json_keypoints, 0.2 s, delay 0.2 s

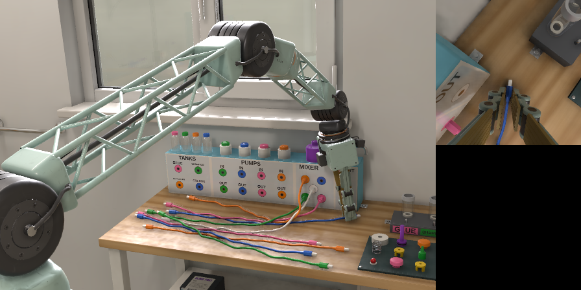R 1071 -322 26, 8 -15 -98, -87 -49 0, 13. Camera -576 -621 761, 88 38 -29, 38 -92 -6
{"arm": {"points": [1061.0, -303.6, 144.2, 1085.3, -314.0, 26.0, 1056.7, -330.3, 26.1]}}

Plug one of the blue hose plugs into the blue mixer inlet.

{"arm": {"points": [1043.1, -293.4, 177.3, 1063.9, -303.6, 59.2, 1047.8, -315.7, 59.1]}}
